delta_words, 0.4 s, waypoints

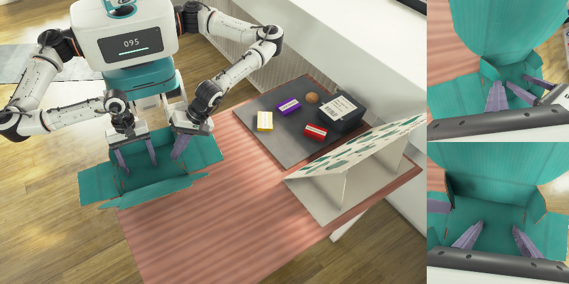R -274 850 535, 10 96 -26, -93 0 -36, 85. L -150 802 548, -47 85 -23, -82 -52 -24, 0. Base. Camera 1608, -2 80 60, 100 3 0

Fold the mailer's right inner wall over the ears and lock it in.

R left 1 down 9 tipaway 1 open 1 L right 6 up 41 away 26 tipaway 1 cw 29 tipright 16 open 72 B499500500
